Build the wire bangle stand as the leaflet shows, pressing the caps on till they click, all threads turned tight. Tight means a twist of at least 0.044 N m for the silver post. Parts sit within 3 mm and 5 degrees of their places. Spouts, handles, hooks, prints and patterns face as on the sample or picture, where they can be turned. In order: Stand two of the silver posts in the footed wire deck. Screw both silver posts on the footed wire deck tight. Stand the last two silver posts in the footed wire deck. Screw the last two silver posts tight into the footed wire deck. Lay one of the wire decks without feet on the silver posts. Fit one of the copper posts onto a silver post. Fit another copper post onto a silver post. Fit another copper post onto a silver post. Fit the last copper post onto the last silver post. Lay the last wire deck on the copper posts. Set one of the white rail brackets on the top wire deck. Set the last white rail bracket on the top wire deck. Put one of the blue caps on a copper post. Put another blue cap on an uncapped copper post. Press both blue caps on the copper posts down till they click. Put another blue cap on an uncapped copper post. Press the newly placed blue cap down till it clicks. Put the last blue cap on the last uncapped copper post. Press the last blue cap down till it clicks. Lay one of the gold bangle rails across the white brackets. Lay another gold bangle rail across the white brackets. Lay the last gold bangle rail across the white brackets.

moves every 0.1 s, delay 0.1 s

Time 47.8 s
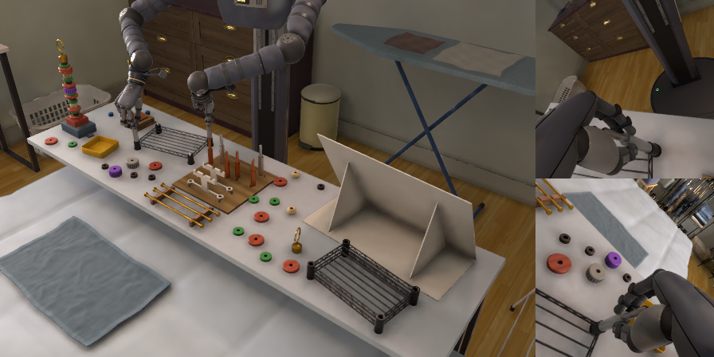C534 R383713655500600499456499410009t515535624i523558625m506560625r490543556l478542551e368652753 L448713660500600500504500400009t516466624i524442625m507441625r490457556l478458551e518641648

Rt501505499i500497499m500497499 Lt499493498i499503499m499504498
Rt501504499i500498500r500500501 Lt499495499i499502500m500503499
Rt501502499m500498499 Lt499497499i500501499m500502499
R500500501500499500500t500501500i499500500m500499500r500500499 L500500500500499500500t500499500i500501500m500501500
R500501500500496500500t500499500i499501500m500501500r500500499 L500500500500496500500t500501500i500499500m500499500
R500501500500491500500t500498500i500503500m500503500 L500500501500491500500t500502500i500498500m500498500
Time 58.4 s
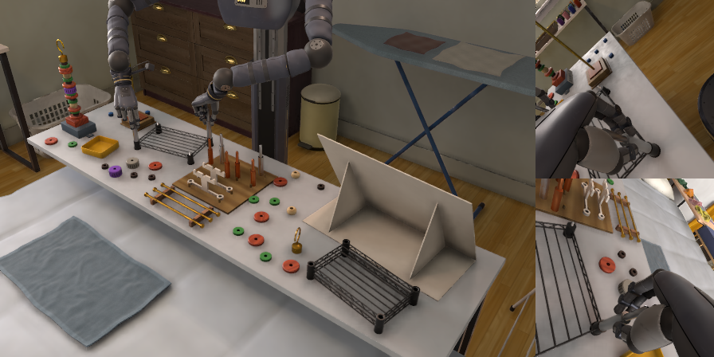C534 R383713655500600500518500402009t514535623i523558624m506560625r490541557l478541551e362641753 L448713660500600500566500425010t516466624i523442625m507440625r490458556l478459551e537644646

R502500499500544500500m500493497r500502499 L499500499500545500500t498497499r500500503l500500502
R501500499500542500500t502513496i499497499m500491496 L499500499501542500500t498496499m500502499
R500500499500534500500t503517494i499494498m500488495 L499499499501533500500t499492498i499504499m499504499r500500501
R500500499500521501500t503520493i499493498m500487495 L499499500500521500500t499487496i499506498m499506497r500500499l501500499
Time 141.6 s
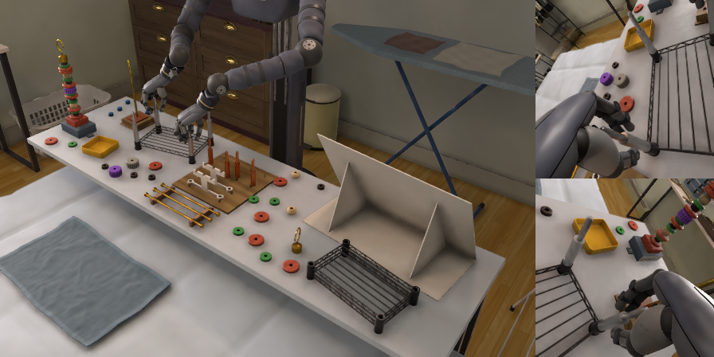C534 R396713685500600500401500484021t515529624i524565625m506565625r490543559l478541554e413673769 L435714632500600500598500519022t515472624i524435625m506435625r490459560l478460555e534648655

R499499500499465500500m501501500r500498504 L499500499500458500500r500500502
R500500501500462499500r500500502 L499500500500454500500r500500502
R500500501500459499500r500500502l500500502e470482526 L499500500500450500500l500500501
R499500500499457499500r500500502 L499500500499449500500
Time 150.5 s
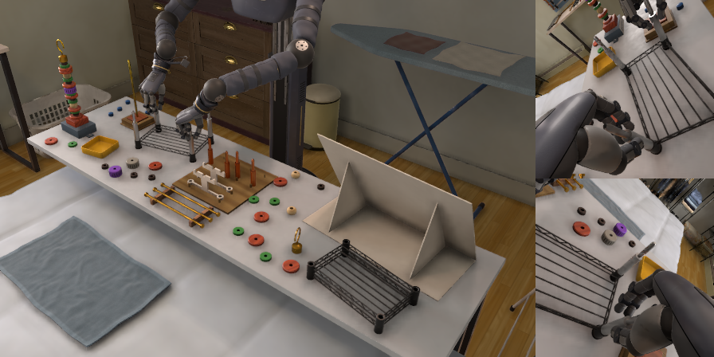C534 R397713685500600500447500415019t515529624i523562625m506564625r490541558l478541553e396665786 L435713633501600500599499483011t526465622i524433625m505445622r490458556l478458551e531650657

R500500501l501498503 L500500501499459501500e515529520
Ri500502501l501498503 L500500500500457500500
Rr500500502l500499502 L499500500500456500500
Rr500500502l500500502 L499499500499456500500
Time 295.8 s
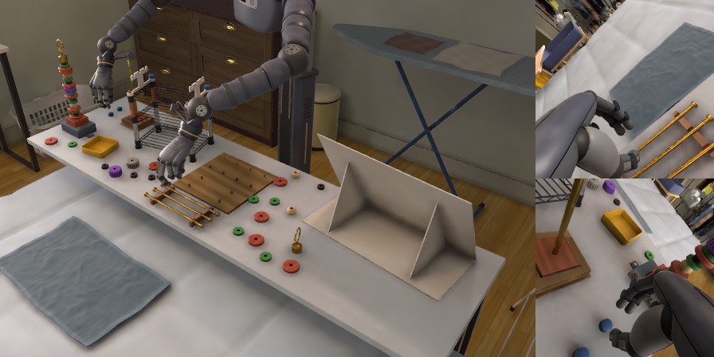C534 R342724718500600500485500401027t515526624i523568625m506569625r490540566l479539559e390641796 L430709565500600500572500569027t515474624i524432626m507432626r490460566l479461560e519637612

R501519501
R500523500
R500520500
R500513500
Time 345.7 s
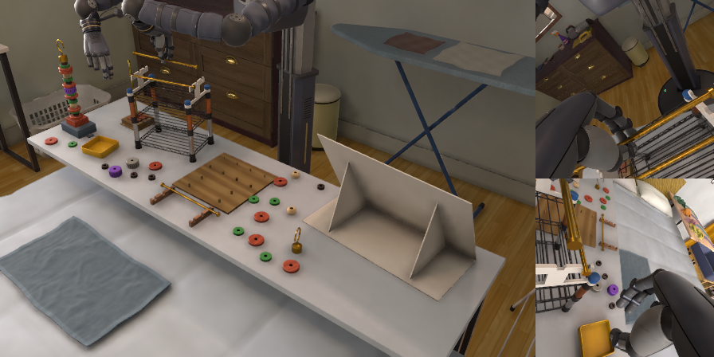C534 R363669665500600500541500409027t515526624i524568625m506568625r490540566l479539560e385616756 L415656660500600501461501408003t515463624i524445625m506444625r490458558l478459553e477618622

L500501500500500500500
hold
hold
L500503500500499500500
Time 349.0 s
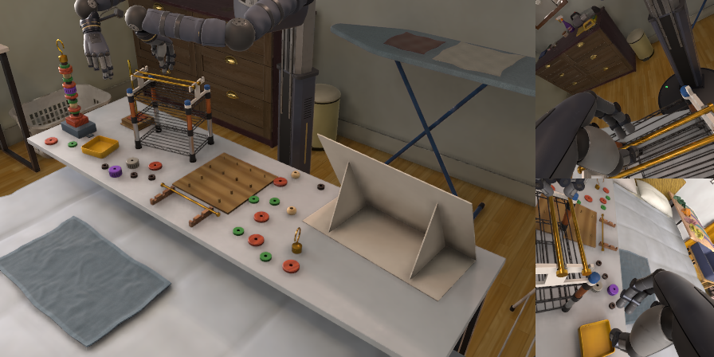C534 R363669665500600500541500409027t515526624i524568625m506568625r490540566l479539560e384616756 L416661657503600499477500403016t515468624i524438625m506438625r490459565l478460558e482620620

L509497470499473501500r500501501
L509502469500471501500
L509506469500471501500l501500501
L509508469500471501500
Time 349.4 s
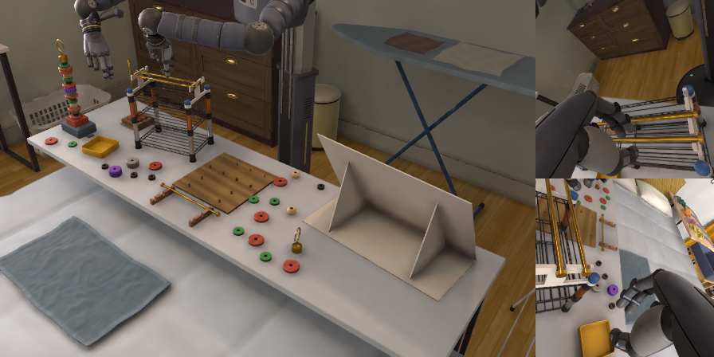C534 R363669664500600500541500409027t515526624i524568625m506568625r490540566l479539560e384616756 L420661644502600499518499402016t515468624i524438625m506438625r490460566l478461559e497621612

L509510469499471500500e537498488
L509511469499471500500
L509512469500471501500
L509513469500471501500
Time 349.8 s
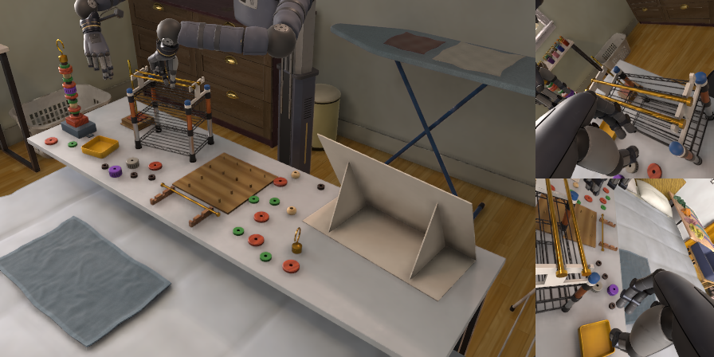C534 R363669665500600500541500409027t515526624i524568625m506568625r490540566l479539560e384616756 L424666630502600500557499418016t515468624i524438625m506438625r490460566l479461560e512622608

L509514469499472501500
L508516470499472500500
L508517470500471500500
L509518470500471501500
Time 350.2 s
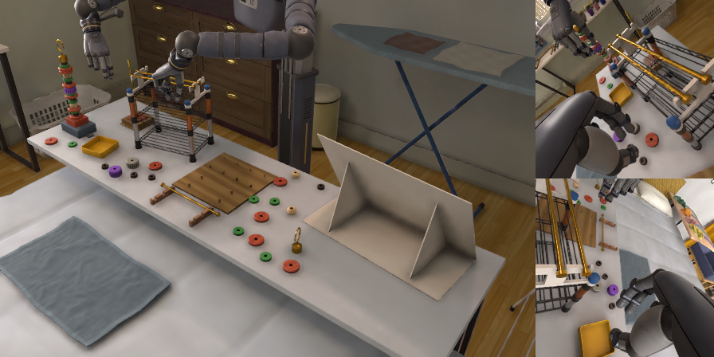C534 R363669665500600500541500409027t515526624i524568625m506568625r490540566l479539560e384616756 L427672617502600500586498449016t515468624i524438625m506438625r490460566l479461560e524622607

L509519469499471501500
L509520469499471500500
L509520469500471500500e515498501
L508522469500471501500e512499501
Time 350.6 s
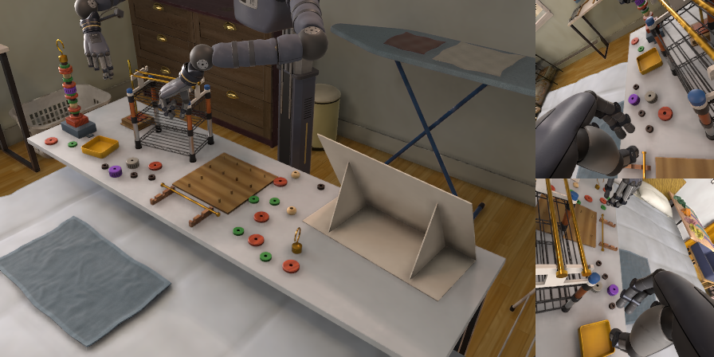C534 R363669665500600500541500409027t515526624i524568625m506568625r490540566l479539560e384616756 L431680604501600500599499490016t515468624i524438625m506438625r490460566l479461560e532622608

L508524470499471501500
L509526470499471500500
L509526469500471500500
L509529470500471500500
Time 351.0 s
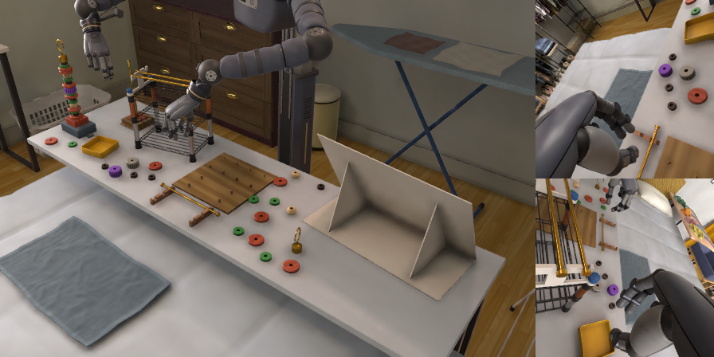C534 R363669665500600500541500409027t515526624i524568625m506568625r490540566l479539560e385616756 L435691591501600500595499532016t515468624i524438625m506438625r490460566l479461560e535624608

L508532470500471500500
L508537470499471501500
L508542471499472501500
L506544476500477500500
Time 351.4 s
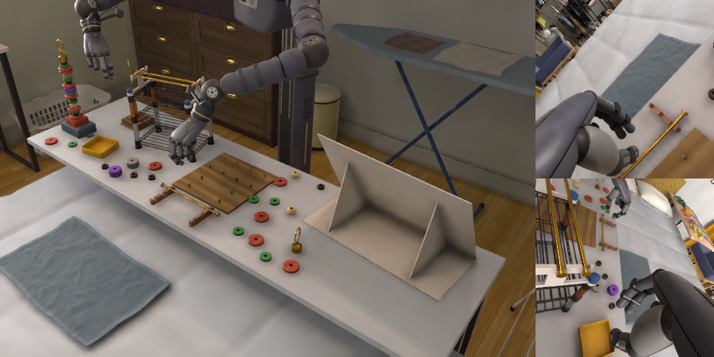C534 R363669665500600500541500409027t515526624i524568625m506568625r490540566l479539560e385616756 L438704579500600500577500564016t515468624i524438625m506438625r490460566l479461560e533630610

L504544484500484500500e482521507
L502537491499491500500
L501526497
L500514499500499500500
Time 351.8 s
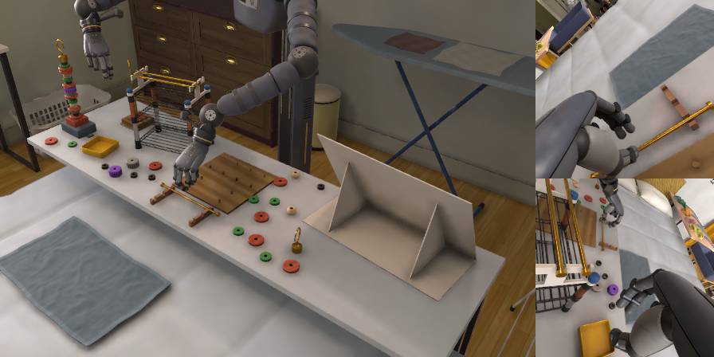C534 R363669664500600500541500409027t515526624i524568625m506568625r490540566l479539560e384616756 L439722573500600500562500578016t515468624i524438625m506438625r490460566l479461560e525640613

hold
hold
hold
L500504500
L500509500499501500500
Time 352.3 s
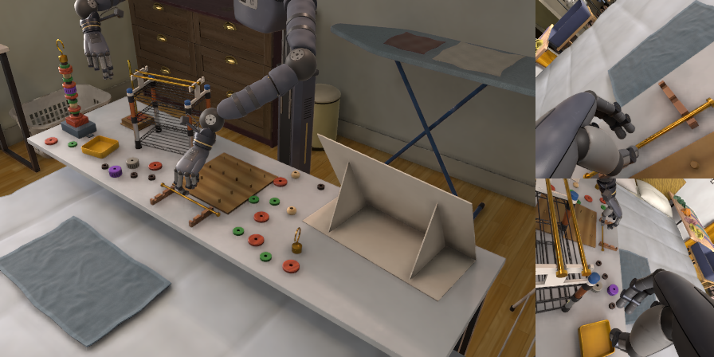C534 R363669665500600500541500409027t515526624i524568625m506568625r490540566l479539560e384616756 L439724573500600500562500578016t515468624i524438625m506438625r490460566l479461560e524641614

L500516500
L499520500
L500518500
L500512500
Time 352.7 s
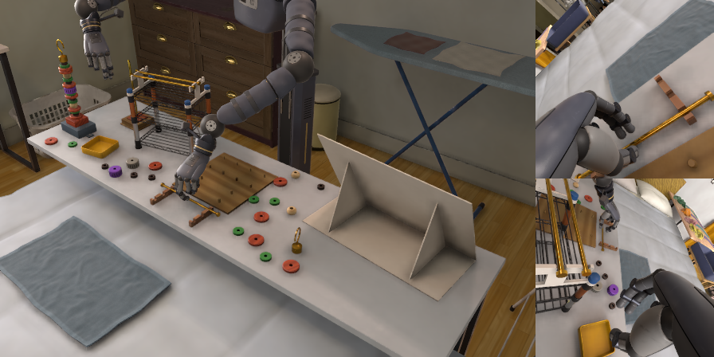C534 R363669665500600500541500409027t515526624i524568625m506568625r490540566l479539560e384616756 L439730573500600500563500578016t515468624i524438625m506438625r490460566l479461560e522644615

L500505500
hold
hold
Lt500496500i500503500m500504500
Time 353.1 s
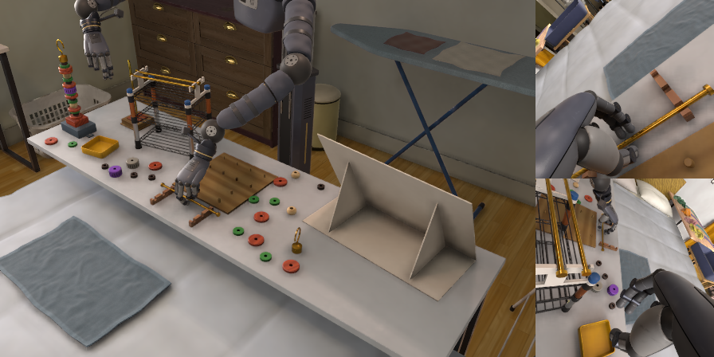C534 R363669665500600500541500409027t515526624i524568625m506568625r490540566l479539560e384616756 L439733573500600500563500578016t515468624i524438625m506438625r490460566l479461560e521645616

Lt500495500i500504500m500505500
Lt500495500m500505500
Lt500496500i500504500m500504500
Lt500498499i500501500m500501500
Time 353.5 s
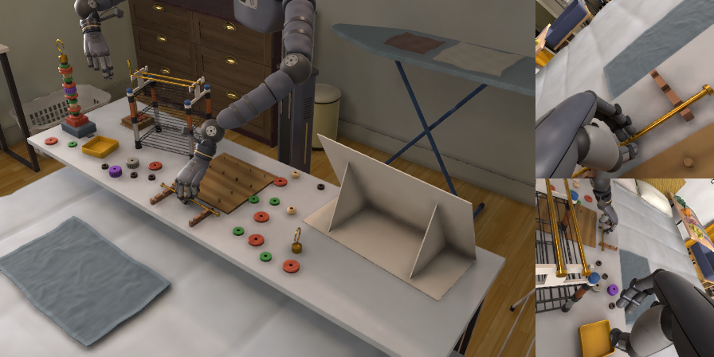C534 R363669665500600500541500409027t515526624i524568625m506568625r490540566l479539560e384616756 L439733573500600500563500578007t515464625i524442625m507443625r490460566l479461560e521645616

Lt500494498i499502500m500503499r500499498l500500498
L500499500t500493497i499502499r500500497
L500494500t500493498m499504498l501500497
L500486500r500500497
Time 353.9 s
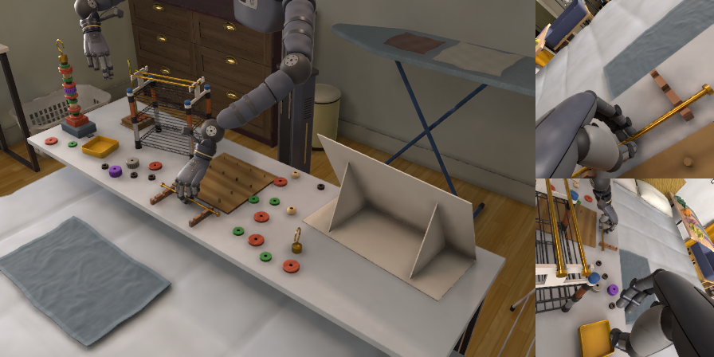C534 R363669665500600500541500409027t515526624i524568625m506568625r490540566l479539560e384616756 L439732573500600500563500578004t515462624i523443625m507443625r490460564l479461558e521645616

L500472500r500500497l501499498
L500460501500501500500i500503499l500500498
L499450504500503500500r500500497l500500498e516473488
L499446507500505499500l500500498
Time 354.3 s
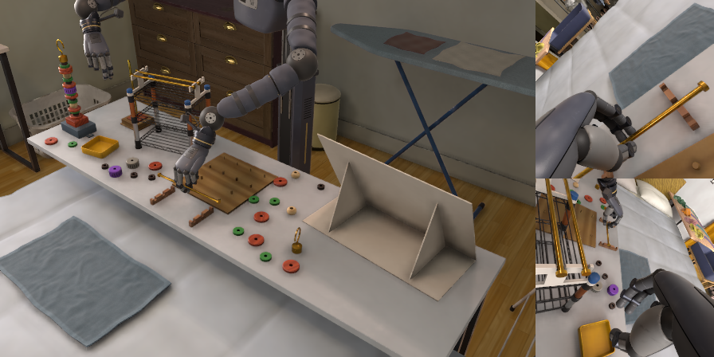C534 R363669665500600500541500409027t515526624i524568625m506568625r490540566l479539560e384616756 L439720573500600499564501577004t515462624i523442625m506443625r490460561l479460555e525640613

L498445510500508499500
L497447513501511500500t500495499r500499498l500499498
L496448516501514500500
L495448519500517500500
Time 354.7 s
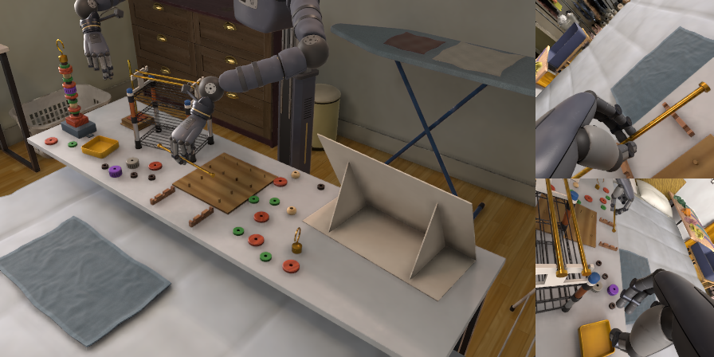C534 R363669665500600500541500409027t515526624i524568625m506568625r490540566l479539560e385616756 L438694579500600499575500566004t515462624i524443625m506444625r490459558l478459553e534627609

L495450523500520500500
L494452527501523499500r500498499
L493456530501526499500
L492459532501528500500
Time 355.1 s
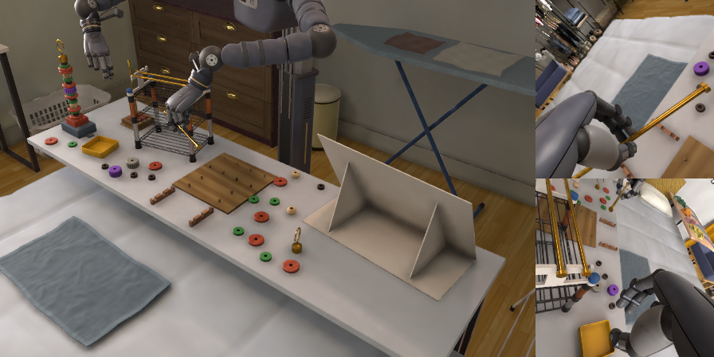C534 R363669665500600500541500409027t515526624i524568625m506568625r490540566l479539560e385616755 L435674590501600499593500538004t515462624i524443625m506444625r490458557l478459553e537620608

L493464533501529500500e499488498
L492468533500529500500e493489497
L492473533500529500500
L492476534501529500500
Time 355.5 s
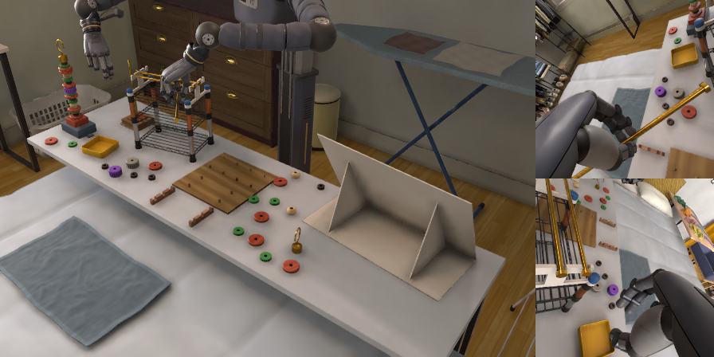C534 R363670665500600500541501409027t515526624i524568625m506568625r490540566l479539560e385616756 L433661602500600499600500502004t515462624i524443625m506444625r490458557l478459553e537616607

L492478534501529500500
L492481534501529500500
L493485533501529499500
L493486533500529499500
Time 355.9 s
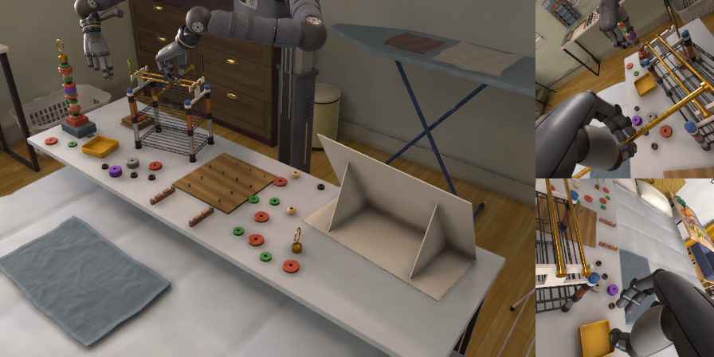C534 R363669665500600500541500409027t515526624i524568625m506568625r490540566l479539560e384616756 L429652618500600500589500455004t515462624i524443625m506444625r490458557l478459553e527616606

L492488533500529500500
L492489533501528500500
L492491533501528500500
L493493533500529500500e466499505
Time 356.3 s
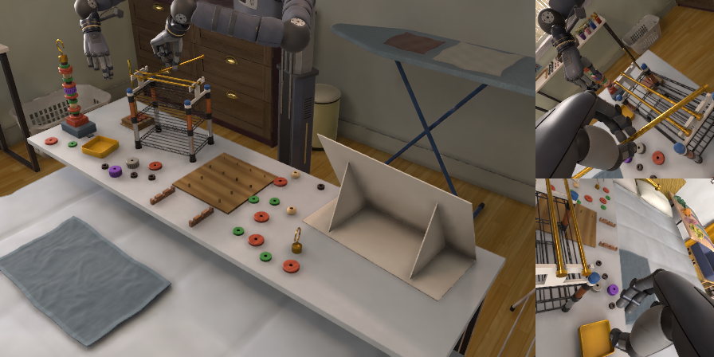C534 R363669665500600500541501409027t515526624i524568625m506568625r490540566l479539560e384616756 L426647632500600500563500422004t515462624i524443625m506444625r490458557l478459553e515617607

L493495534500529500500e467498506
L493496534500529500500
L493499534500528499500
L492499533500528500500
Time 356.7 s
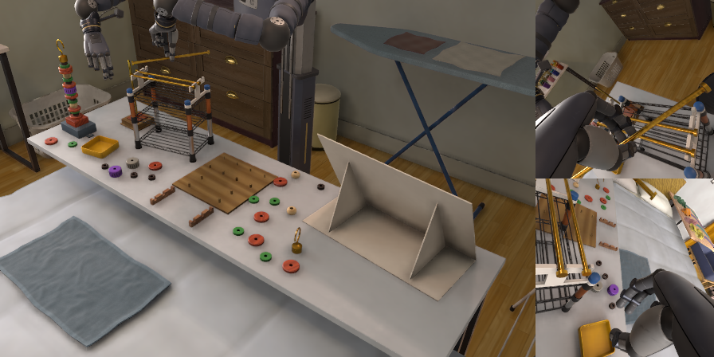C534 R363669665500600500541501409027t515526624i524568625m506568625r490540566l479539560e385616756 L423645647500600500525500403004t515462624i524443625m506444625r490458557l478459553e500616610

L493502533500529500500
L493505534501529500500
L493509533500528499500
L493513531500526499500e467503520
